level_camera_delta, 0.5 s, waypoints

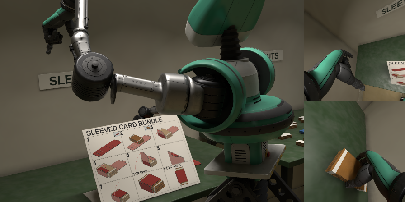R -152 604 1763, -6 98 19, -96 -1 -27, 54, tips 15 -2 125, 15 90 125, 6 44 67, -10 40 59, -21 39 54. L -282 71 1209, 0 100 0, 88 0 -47, 72, tips 15 12 123, 15 -105 124, 6 -43 75, -10 -40 66, -21 -39 59. Base. Camera 634, -1 20 98, 100 4 0

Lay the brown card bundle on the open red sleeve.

R522473499500510500485t500521501i501479500m500501496r500501497l500501498 L500500500500500500501t500500500i500500500m500500499r500500500l500500500 B500500500
